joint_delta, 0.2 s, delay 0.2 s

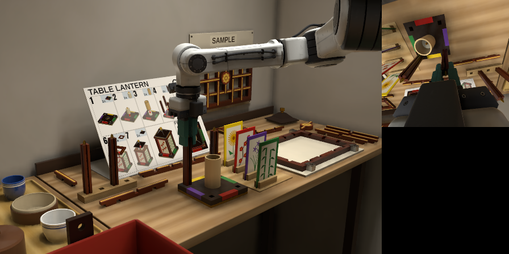R joints 93 78 -100 113 75 -86 -117, 689 -336 155, 1 0 -100, 67 75 1, 17. Torso joints 516. Base. Camera 529 757 511, 13 -95 -28, -99 -14 0

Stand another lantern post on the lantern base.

R502499499501497503500517
